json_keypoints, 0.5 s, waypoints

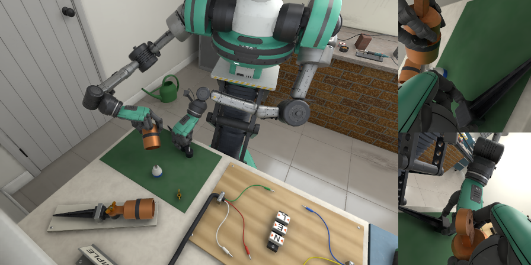R 414 -257 929, 5 39 -92, -48 81 32, 33, tips 20 24 124, 24 68 125, 7 74 124, -10 44 55, -22 42 51. L 364 -150 846, 14 18 -97, -80 61 0, 16, tips 15 -26 124, 15 -68 124, 6 -45 62, -10 -43 56, -22 -42 51. Base. Camera 857 70 1481, -66 -21 -72, -33 94 3
{"right": {"points": [407.4, -304.8, 1039.3, 426.5, -279.1, 920.7, 401.0, -235.9, 937.7], "thumb": [20.0, 23.5, 123.8], "index": [24.0, 68.5, 124.6], "middle": [7.4, 74.4, 124.3], "ring": [-10.0, 44.0, 55.3], "little": [-21.9, 41.5, 51.2]}, "left": {"points": [348.1, -171.2, 963.3, 350.3, -139.0, 846.3, 378.6, -160.6, 846.3], "thumb": [15.2, -26.0, 123.7], "index": [14.7, -67.9, 124.5], "middle": [6.3, -45.3, 62.3], "ring": [-10.1, -43.2, 55.7], "little": [-21.9, -41.6, 51.1]}, "base": [0.0, 0.0, 0.000]}

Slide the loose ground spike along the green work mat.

{"right": {"points": [407.8, -306.3, 1038.9, 423.4, -274.5, 922.7, 405.0, -243.4, 935.0], "thumb": [15.0, 59.5, 108.9], "index": [22.4, 58.3, 121.6], "middle": [5.8, 53.4, 115.5], "ring": [-10.4, 42.6, 56.0], "little": [-21.3, 41.1, 51.7]}, "left": {"points": [348.6, -171.2, 961.0, 350.1, -138.9, 844.0, 379.0, -160.8, 844.0], "thumb": [15.1, -25.0, 123.7], "index": [14.9, -69.1, 124.7], "middle": [6.3, -44.5, 62.8], "ring": [-10.3, -43.5, 55.4], "little": [-21.5, -41.6, 51.2]}}
